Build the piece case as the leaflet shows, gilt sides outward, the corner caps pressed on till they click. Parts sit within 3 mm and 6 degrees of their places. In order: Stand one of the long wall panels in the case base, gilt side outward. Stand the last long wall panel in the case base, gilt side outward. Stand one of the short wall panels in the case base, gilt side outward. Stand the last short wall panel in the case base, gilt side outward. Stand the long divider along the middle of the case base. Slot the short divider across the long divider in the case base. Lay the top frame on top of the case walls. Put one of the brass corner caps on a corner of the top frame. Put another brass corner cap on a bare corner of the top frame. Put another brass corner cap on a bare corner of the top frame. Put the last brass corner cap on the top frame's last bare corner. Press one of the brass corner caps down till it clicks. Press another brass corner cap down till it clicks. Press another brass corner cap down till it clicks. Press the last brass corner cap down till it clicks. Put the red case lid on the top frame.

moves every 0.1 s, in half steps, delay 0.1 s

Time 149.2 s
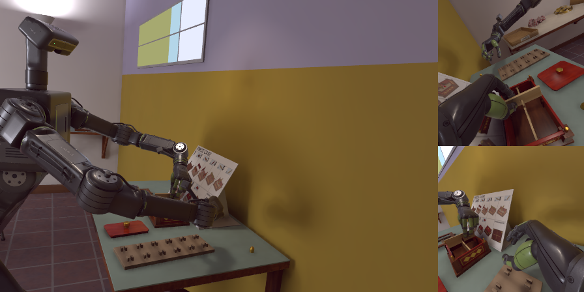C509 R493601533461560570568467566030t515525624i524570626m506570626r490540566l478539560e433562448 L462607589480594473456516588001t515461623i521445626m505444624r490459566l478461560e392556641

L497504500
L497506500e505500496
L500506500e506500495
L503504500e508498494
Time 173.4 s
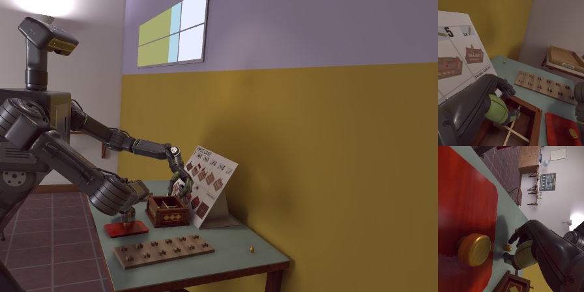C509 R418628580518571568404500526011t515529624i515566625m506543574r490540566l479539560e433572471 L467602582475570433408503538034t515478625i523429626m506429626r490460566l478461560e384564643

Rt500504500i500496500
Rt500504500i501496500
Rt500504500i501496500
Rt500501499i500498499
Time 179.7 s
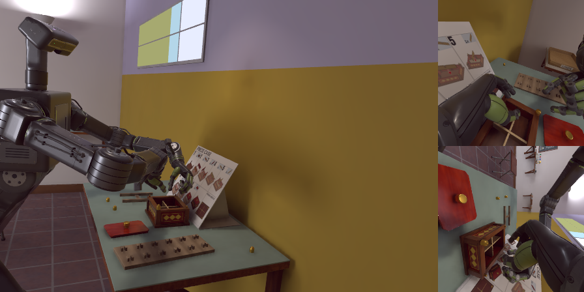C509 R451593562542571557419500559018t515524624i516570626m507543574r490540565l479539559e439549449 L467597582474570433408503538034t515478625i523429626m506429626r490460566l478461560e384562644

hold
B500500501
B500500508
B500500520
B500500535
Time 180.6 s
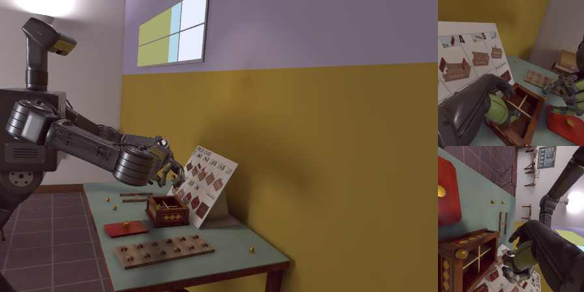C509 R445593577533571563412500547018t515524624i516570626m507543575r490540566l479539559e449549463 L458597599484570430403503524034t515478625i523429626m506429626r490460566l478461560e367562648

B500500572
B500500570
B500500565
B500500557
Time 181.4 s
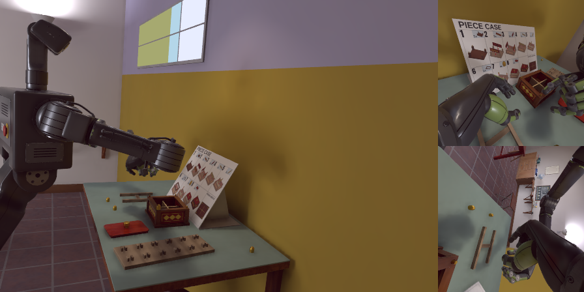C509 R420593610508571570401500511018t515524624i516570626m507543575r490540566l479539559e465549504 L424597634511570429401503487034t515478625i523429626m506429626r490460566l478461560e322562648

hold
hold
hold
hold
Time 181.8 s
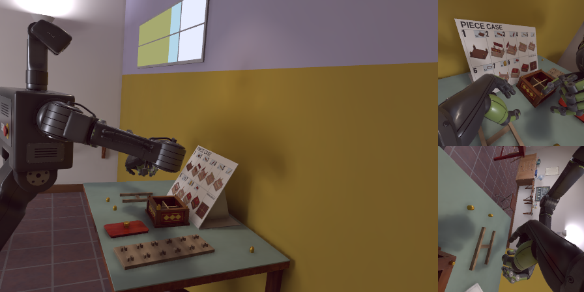C509 R420593610508571570401500511018t515524624i516570626m507543575r490540566l479539559e466549506 L424597634511570429401503487034t515478625i523429626m506429626r490460566l478461560e321562647

R508498491500504500500
R520498483500508500500
R540500470500514500500
R557502455500520500500
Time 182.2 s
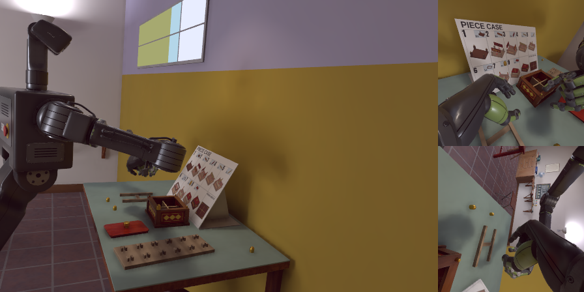C509 R423593608511571570401500515018t515524624i516570626m507543575r490540566l479539559e466548503 L424597635511570429401503487034t515478625i523429626m506429626r490460566l478461560e321562647

R573504444500526500500
R584506438500528500500
R587508435500528500500
R587510435500526500500
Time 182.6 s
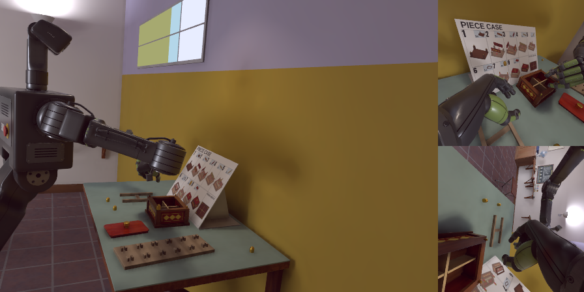C509 R440594595524571566406500534018t515524624i516570626m507543575r490540566l479539559e467546487 L424597634511570429401503487034t515478625i523429626m506429626r490460566l478461560e321562647

R588510437502524499500
R587510438500524500500
R587510438500524500500
R587512438500524500500
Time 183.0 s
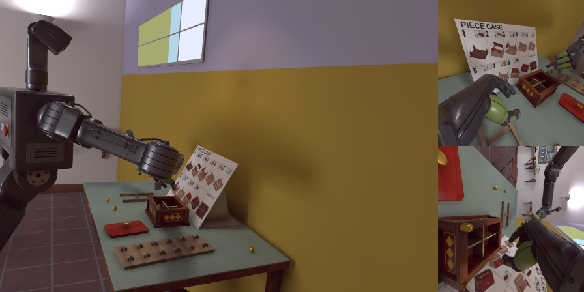C509 R460597581536571561414500551018t515524624i516570626m507543575r490540566l479539559e464545470 L424597634511570429401503487034t515478625i523429626m506429626r490460566l478461560e321562647

R587512438500524500500
R587512438499524498500
R587512438499524498500
R587512438502524499500
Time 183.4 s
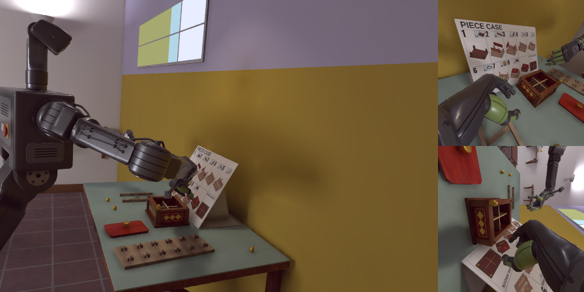C509 R480600568546571553425500566018t515524624i516570626m507543575r490540566l479539559e460544459 L424597634511570429401503487034t515478625i523429626m506429626r490460566l478461560e321562647

R585514440502524499500
R585514440500524500500
R586514441500524500500
R586514441499524498500
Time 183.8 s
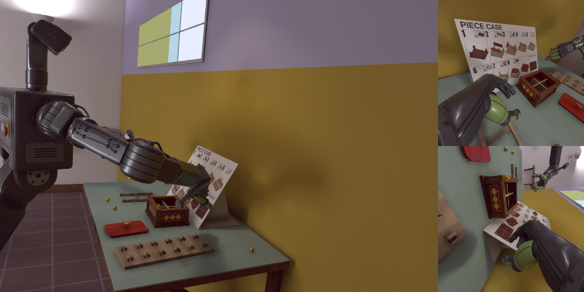C509 R500604554555571544438499578018t515524624i516570626m507543575r490540566l479539559e457543453 L424597634511570429401503487034t515478625i523429626m506429626r490460566l478461560e321562647

R587516438499524498500
R587516438500526500500
R588516440500526500500
R586518441500528500500
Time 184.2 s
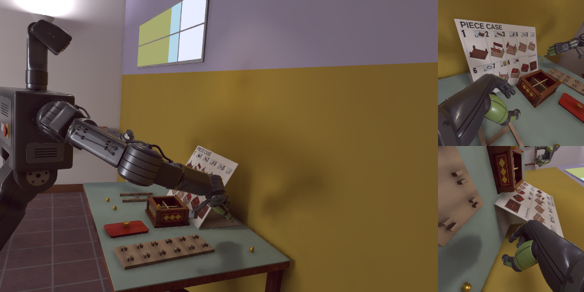C509 R520608540562571533454500589018t515524624i516570626m507543575r490540566l479539559e456545451 L424597634511570429401503487034t515478625i523429626m506429626r490460566l478461560e321562647

R579522445499528498500
R570524452500526497500
R550526463500520497500
R532528476500514500500
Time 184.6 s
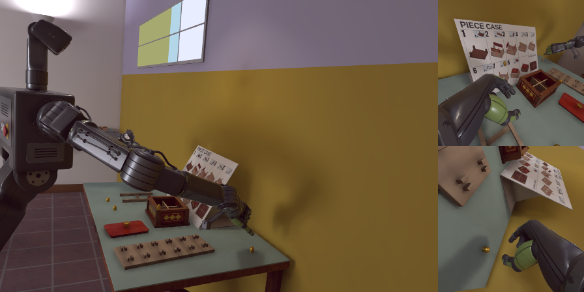C509 R537614528568571520472500596018t515524624i516570626m507543575r490540566l479539559e457549455 L424597634511570429401503487034t515478625i523429626m506429626r490460566l478461560e321562647

R515520490
R502512496
R497506500
hold
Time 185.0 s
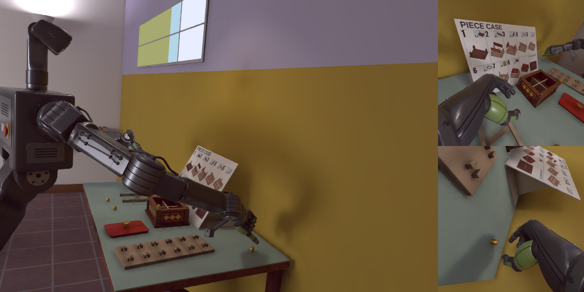C509 R541618526568571517476500597018t515524624i516570626m507543575r490540566l479539559e457552458 L424597634511570429401503487034t515478625i523429626m506429626r490460566l478461560e321562647

hold
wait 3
R496494501
hold
hold
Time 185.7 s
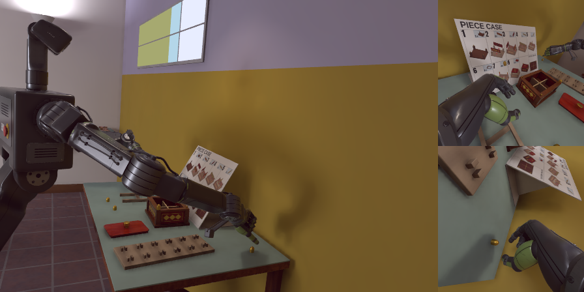C509 R541618526569571517476500597018t515524624i516570626m507543575r490540566l479539559e457552458 L424597634511570429401503487034t515478625i523429626m506429626r490460566l478461560e321562647

hold
R497504503
R495512504
R495522507
R495528507500498500500
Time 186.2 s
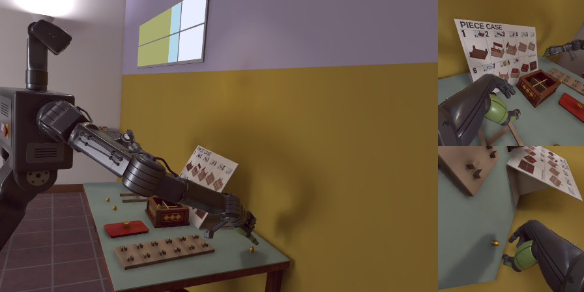C509 R540620526569571517476500597018t515524624i516570626m507543575r490540566l479539559e457553458 L424597634511570429401503487034t515478625i523429626m506429626r490460566l478461560e321562647

R494530505
R497528503
R496520501
R497510500
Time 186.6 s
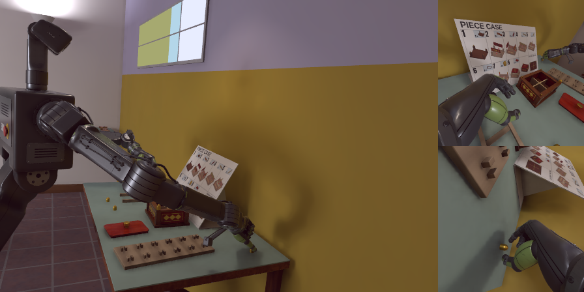C509 R540627528568571518475500597018t515524624i516570626m507543575r490540566l479539559e457558462 L424597634511570429401503487034t515478625i523429626m506429626r490460566l478461560e321562647

R497502500
hold
hold
hold
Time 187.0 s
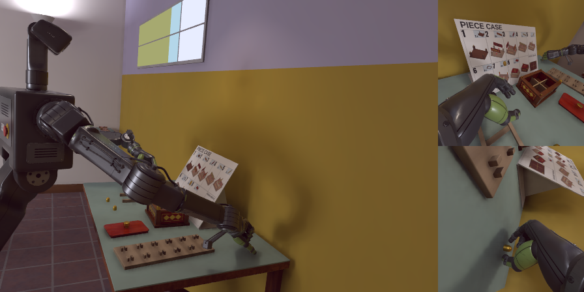C509 R540629528568571518475500597018t515524624i516570626m507543575r490540566l479539559e457559462 L424597634511570429401503487034t515478625i523429626m506429626r490460566l478461560e321562647

Rt500504500i500495500
hold
Rt500504500i500495500
Rt500503500i500495500
Rt500503500i500495500
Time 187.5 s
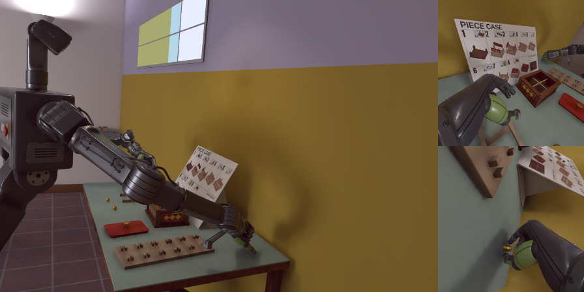C509 R540628528568571518475500597011t515528624i516565626m507543575r490540566l479539559e457559462 L424597634511570429401503487034t515478625i523429626m506429626r490460566l478461560e321562647

Rt500503500i500494500
Rt499503500i500494500
Rt500504500i501494500
Rt500499500i500498499
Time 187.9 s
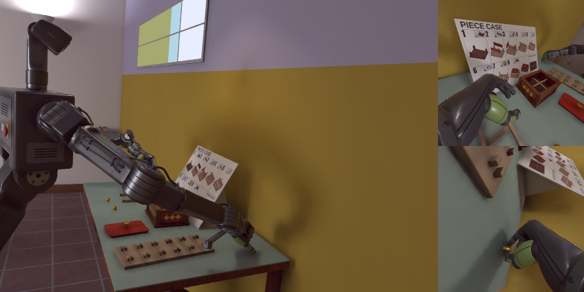C509 R540628528568571518475500597005t515531624i516559626m507543575r490540566l479539559e457559462 L424597634511570429401503487034t515478625i523429626m506429626r490460566l478461560e321562647

Rt501504499i501495498m500500499
Rt501509498i501491497m500500497r500500497l500500498
Rt501513496i502489496
R497498500m500500497r500500497l500500497
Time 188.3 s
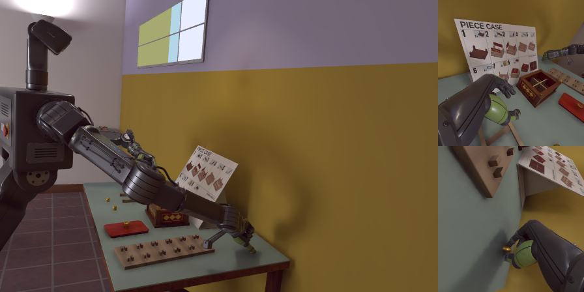C509 R540628528568571518475500597004t515531624i516557625m507543573r490540564l479540558e457559462 L424597634511570429401503487034t515478625i523429626m506429626r490460566l478461560e321562647

Ri502489496m500500497r500500497
Rm500500497r500500497l501501498
Rm500500497r500500497l501501498
hold
Rt502512497m500500497r500501497l500500498
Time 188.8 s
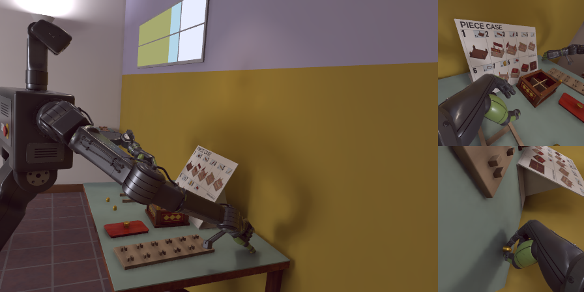C509 R540628528568571518475500597003t515532624i516557625m507543568r491540560l479540555e457559462 L424597634511570429401503487034t515478625i523429626m506429626r490460566l478461560e321562647

hold
R497492500m500500497l500500498
R496486501m500500497r499501498l500501498
R491476505499494498500
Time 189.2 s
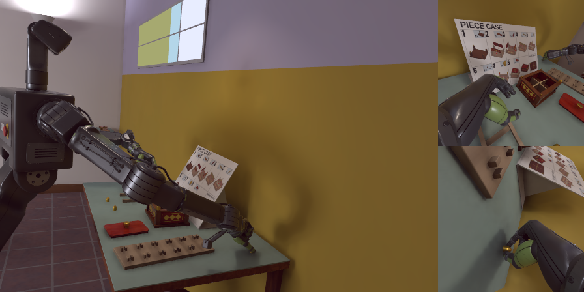C509 R540628528568571518475500597003t515532624i516557625m507544565r491541557l479541552e457559462 L424597634511570429401503487034t515478625i523429626m506429626r490460566l478461560e321562647

R480466514499486498500m500501498r499501499e505476491
R464460522500478500500e505474488
R449456532500468500500e501478486
R435458544500462500500e502482490
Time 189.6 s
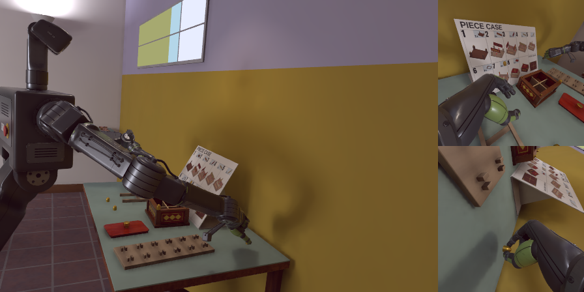C509 R534621532566571526463500593004t515532624i516557625m507545563r490542556l478541551e457554459 L424597634511570429401503487034t515478625i523429626m506429626r490460566l478461560e321562647

R426460551500458500500
R423464554500458500500
R421466555500458500500
R421466555501458502500
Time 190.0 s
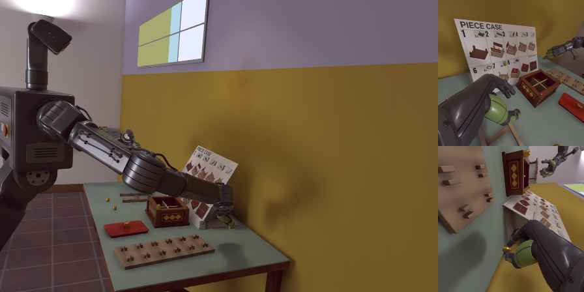C509 R518613543555571545436501577004t515532624i516557625m507545563r490542556l478541551e458551457 L424597634511570429401503487034t515478625i523429626m506429626r490460566l478461560e321562647

R421468555501458502500
R421470558500458500500
R419472559500458500500
R421474558500458500500
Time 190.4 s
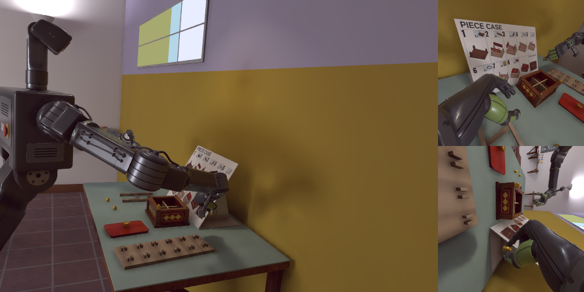C509 R500607557538571560415500553004t515532624i516557625m507545563r490542556l478541551e459550460 L424597634511570429401503487034t515478625i523429626m506429626r490460566l478461560e321562647

R422476557500458500500
R429482552500460500500
R438492544500462500500
R456502532500472500500
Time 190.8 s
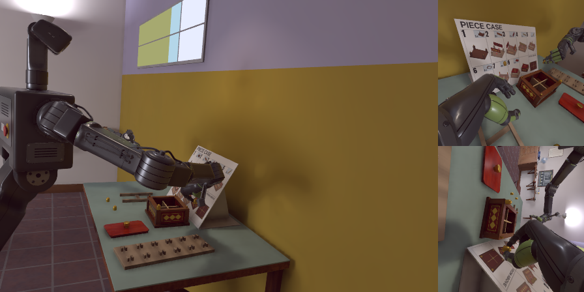C509 R485603568520571568404500528004t515532624i516557625m507545563r490542556l478541551e462551468 L424597634511570429401503487034t515478625i523429626m506429626r490460566l478461560e321562647

R473508520501482502500
R485510510501490502500
R493508501
R496504498
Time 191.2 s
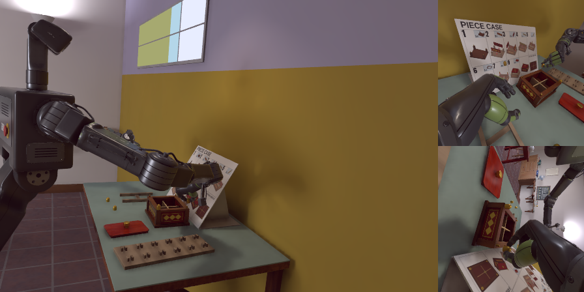C509 R478605573508570571401500512004t515532624i516557625m507545563r490542556l478541551e463554475 L424597634511570429401503487034t515478625i523429626m506429626r490460566l478461560e321562647

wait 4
R499498498
hold
Rt503512497r500501500
hold
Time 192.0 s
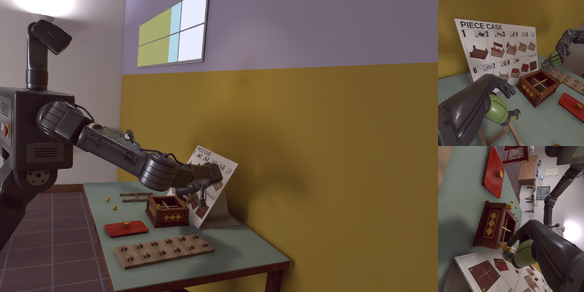C509 R478606573508570571401500512004t515532624i516557625m507545563r490542556l478541551e463554475 L424597634511570429401503487034t515478625i523429626m506429626r490460566l478461560e321562647

hold
R497502500
R496506501
R494508502
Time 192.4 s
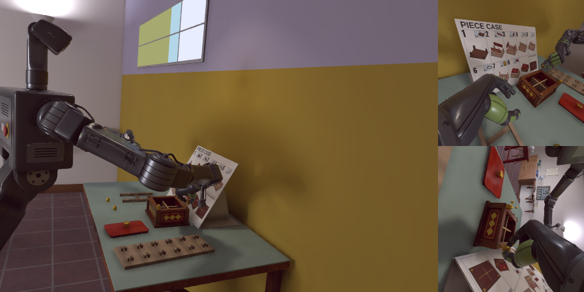C509 R478606573508570571401500512004t517532624i516557625m507545563r490543556l478541551e463554475 L424597634511570429401503487034t515478625i523429626m506429626r490460566l478461560e321562647

R494506502
R496506501
R497506500
R499506498
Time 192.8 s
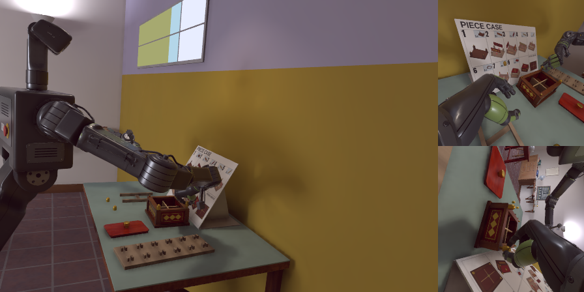C509 R477608573508570571401500512004t517532624i516557625m507545563r490543556l478541551e463555476 L424597634511570429401503487034t515478625i523429626m506429626r490460566l478461560e321562647

R499506498
R499506498
R497506500t500512496i501490497
hold
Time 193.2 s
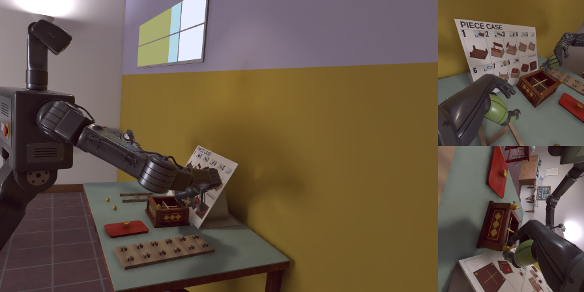C509 R477610573508570571401500512004t517532624i516557625m507545563r490543556l478541551e463556476 L424597634511570429401503487034t515478625i523429626m506429626r490460566l478461560e321562647

hold
Rt501508497i501491497
Rt500503499i500497499
Rt500499500i500501500
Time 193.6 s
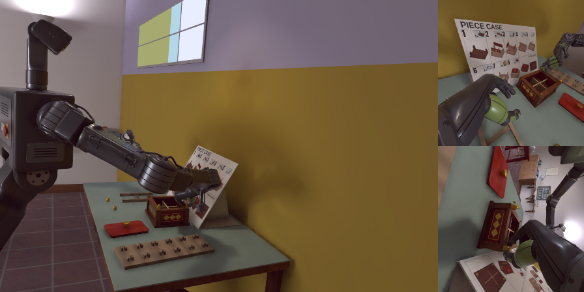C509 R477610573508570571401500512004t516532624i516558626m507545563r490543556l478541551e463556476 L424597634511570429401503487034t515478625i523429626m506429626r490460566l478461560e321562647

Rt500497500i499503500
Rt500495500i499505500
Rt500490500i499513499m500499505r500499502l500499501
R499498498t500493500i500510499m500499504r500498506l500498505
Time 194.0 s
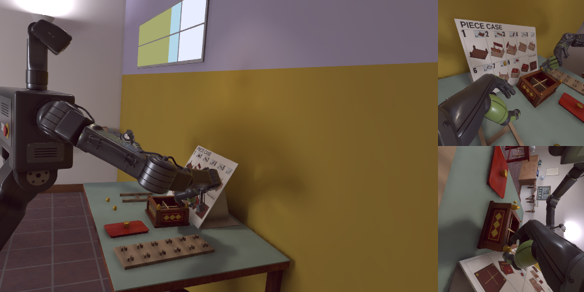C509 R477610573508570571401500512011t515528624i515562626m507545563r490543556l478541551e463556476 L424597634511570429401503487034t515478625i523429626m506429626r490460566l478461560e321562647

Rt500498501i500506500m499499507r500499504l500499504
Rt500501500i500501500m499500506l500499503
Rm500500506r500500502l501500502
R497496500i500499500m500500502
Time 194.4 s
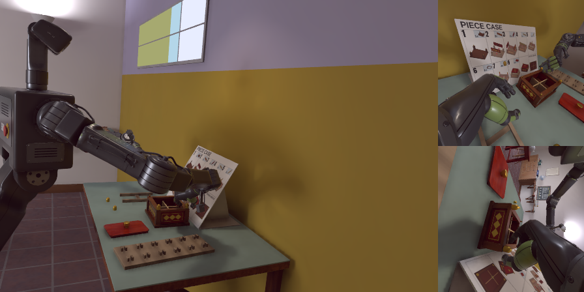C509 R477610573508570571401500512018t515524624i515571625m506543571r490541561l478539556e463556476 L424597634511570429401503487034t515478625i523429626m506429626r490460566l478461560e321562647

R497490500m500500502r500500502l501500502
R497484500r500500502l500500502
R488476502500498500500r500500502
R475468505500496500500r500500502l500500502
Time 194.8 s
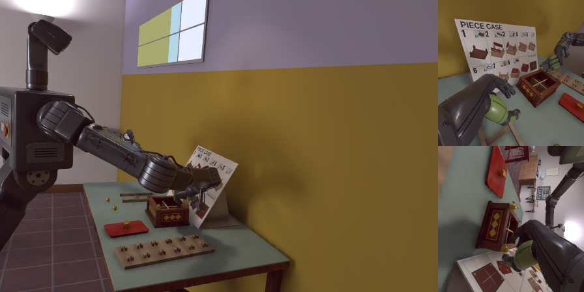C509 R477608574508570571401500512018t515524624i515570625m506543573r490541564l478539558e463556476 L424597634511570429401503487034t515478625i523429626m506429626r490460566l478461560e321562647

R455470512500494500500
R434476518500490500500r500499501
R417490525500488500500r500499501e505496512
R405500530500488500500
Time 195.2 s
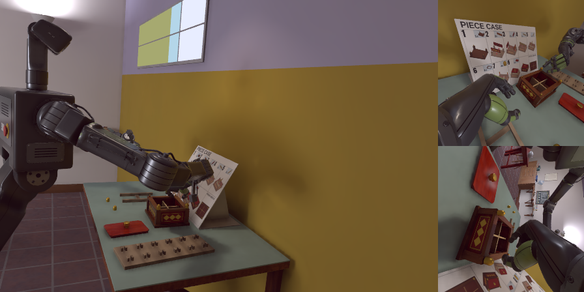C509 R466603577504570571400500506018t515524624i515570625m506543573r490541566l478539560e463554475 L424597634511570429401503487034t515478625i523429626m506429626r490460566l478461560e321562647

R401506531500488500500
R399508529500486500500
R399510529500486500500
R398510531500488500500
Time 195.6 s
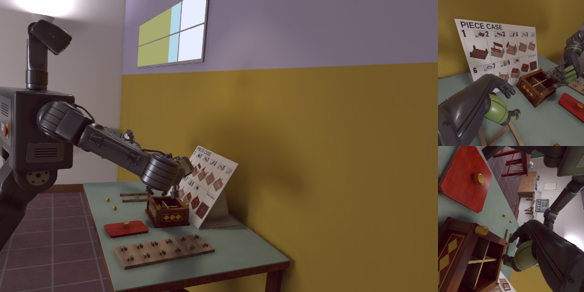C509 R444605584497571571400500496018t515524624i515570625m506543573r490540566l478539560e464555479 L424597634511570429401503487034t515478625i523429626m506429626r490460566l478461560e321562647

R398512531500488500500
R399514529500488500500
R401516528500488500500
R404518528500486500500
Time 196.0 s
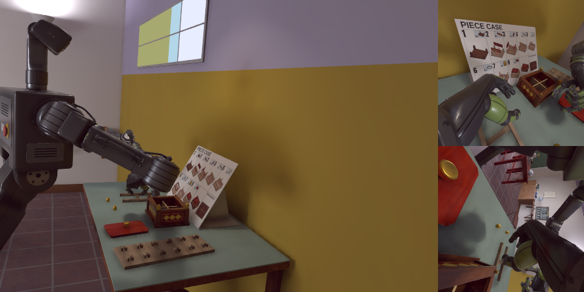C509 R421608591491571570401500487018t515524624i515570625m506543573r490540566l478539560e463559489 L424597634511570429401503487034t515478625i523429626m506429626r490460566l478461560e321562647

R412522526501488502500
R424526522501490502500
R443528513500492500500
R464528507500494500500
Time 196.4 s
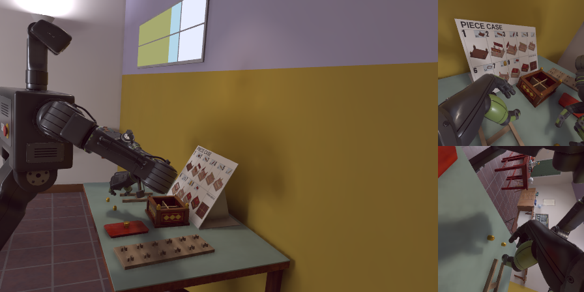C509 R403614596485571569402500479018t515524624i515570625m506543573r490540566l478539560e460564501 L424597635511570429401503487034t515478625i523429626m506429626r490460566l478461560e321562647

R483522501500496500500
R494514499
R500506500
hold
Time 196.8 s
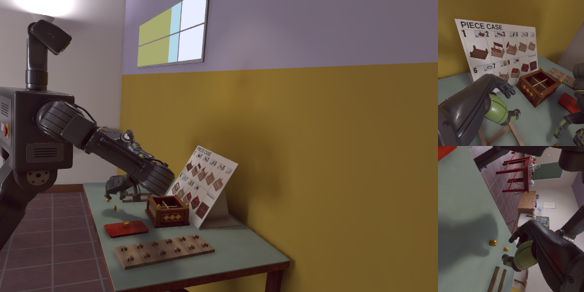C509 R400618597483571569403500476018t515524624i515570625m506543573r490540566l478539560e458567504 L424597634511570429401503487034t515478625i523429626m506429626r490460566l478461560e321562647

hold
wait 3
R502498496
hold
hold
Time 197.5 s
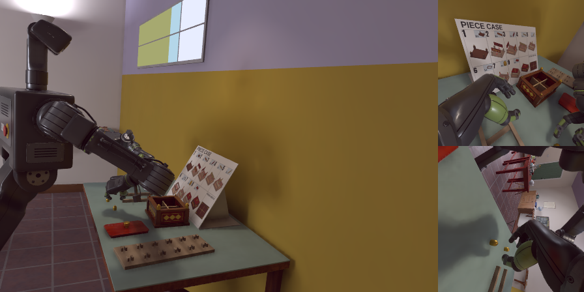C509 R400619597483571569403500476018t515524624i515570625m506543573r490540566l478539560e458568504 L424597635511570429401503487034t515478625i523429626m506429626r490460566l478461560e321562647

hold
R498504494
R496512493
R496522493502498499500
R496528493
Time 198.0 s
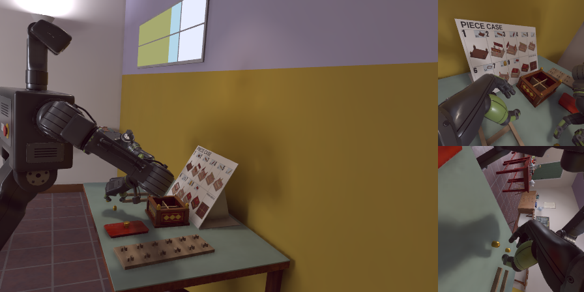C509 R400621596483571569403500476018t515524624i515570625m506543573r490540566l478539560e458568504 L424597635511570429401503487034t515478625i523429626m506429626r490460566l478461560e321562647

R498530494
R499528496
R500520497
R500512497
